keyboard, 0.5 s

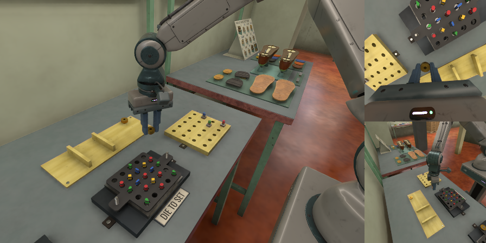R -60 354 485, 0 100 1, -86 0 -51, 23. Base. Camera 448, 5 55 83, 100 -9 0

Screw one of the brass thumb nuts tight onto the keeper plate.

> d41 f4 s45 q42 x23
